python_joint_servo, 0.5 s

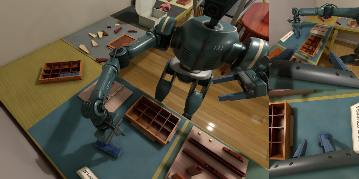R joints 87 25 -78 42 -74 86 -72, 633 -178 63, 1 45 -90, 100 -1 0, 49. L joints 54 50 -15 136 -79 77 -15, 344 102 258, 29 -82 -50, -94 -15 -29, 110. Torso joints 268. Base. Camera 781 -54 655, -56 -25 -79, -45 89 3
right.servo_j([1.511, 0.428, -1.370, 0.736, -1.299, 1.503, -1.264])
right.gripper.move(0.049)
left.servo_j([0.938, 0.881, -0.270, 2.372, -1.375, 1.341, -0.255])
left.gripper.move(0.110)
torso.move(0.268)
base.move(0.000, 0.000, 0.000)

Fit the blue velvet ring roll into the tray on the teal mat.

right.servo_j([1.512, 0.430, -1.370, 0.744, -1.299, 1.503, -1.259])
left.servo_j([0.937, 0.883, -0.266, 2.374, -1.372, 1.340, -0.256])
base.move(0.020, -0.038, 0.029)
